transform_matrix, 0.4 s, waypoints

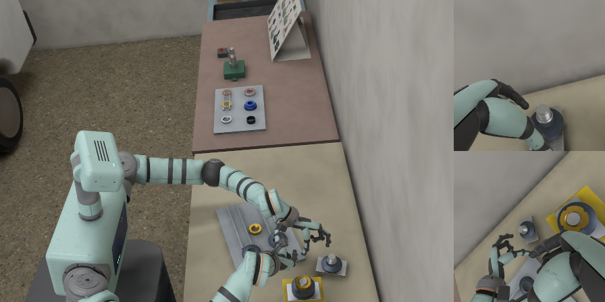R 613 -84 239, 8 98 -16, 50 -18 -85, 51, tips 12 -4 104, 13 82 105, 6 37 62. L 700 8 88, 18 -46 -87, -95 -31 -4, 44, tips 12 1 102, 12 -75 101, 5 -37 62. Base. Camera 631 -979 1383, -11 74 -66, 99 5 -12
right matrix: 0.860 0.504 0.080 0.613 0.013 -0.178 0.984 -0.084 0.510 -0.845 -0.160 0.239; gripper: 0.051; thumb: 0.012 -0.004 0.104; index: 0.013 0.082 0.105; middle: 0.006 0.037 0.062
left matrix: 0.257 -0.949 0.184 0.700 -0.831 -0.314 -0.458 0.008 0.493 -0.036 -0.870 0.088; gripper: 0.044; thumb: 0.012 0.001 0.102; index: 0.012 -0.075 0.101; middle: 0.005 -0.037 0.062
base: 0.000 0.000 0.000

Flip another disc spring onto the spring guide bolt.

right matrix: 0.860 0.505 0.080 0.613 0.013 -0.178 0.984 -0.084 0.511 -0.845 -0.160 0.238; thumb: 0.012 -0.004 0.105; middle: 0.006 0.037 0.061
left matrix: 0.207 -0.973 0.106 0.626 -0.933 -0.229 -0.278 0.021 0.294 -0.041 -0.955 0.078; gripper: 0.030; thumb: 0.013 -0.005 0.095; index: 0.014 -0.059 0.092; middle: 0.005 -0.036 0.062
